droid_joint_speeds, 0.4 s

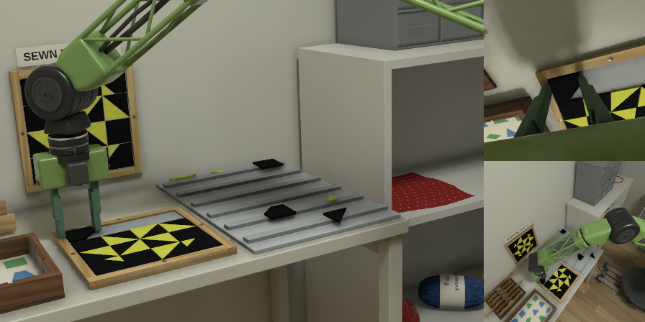R joints -12 60 65 0 54 46, 1062 220 18, 1 0 -100, -55 -83 0, 49. Torso joints 607. Base. Camera 240 1071 442, 49 -83 -27, -87 -49 -5

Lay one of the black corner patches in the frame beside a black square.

[0.00, -0.01, -0.01, -0.01, 0.02, 0.01, 0.50, 0.000, 0.000, 0.000, 0.000]
